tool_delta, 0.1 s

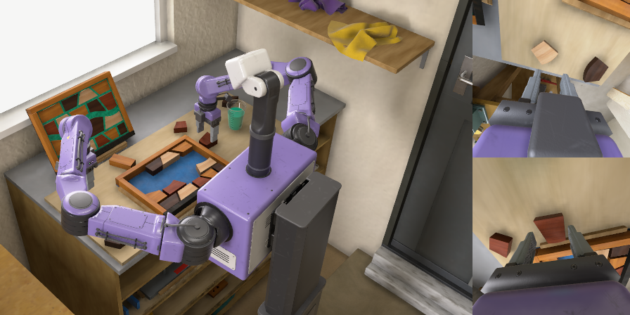R -37 1393 1739, 0 100 0, 70 0 -71, 64. L -410 1301 1359, 0 100 0, 81 0 -59, 41. Base. Camera 1457, 3 65 76, 100 -5 0

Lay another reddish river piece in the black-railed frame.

R501500519501500501500 L500500500 B500500500
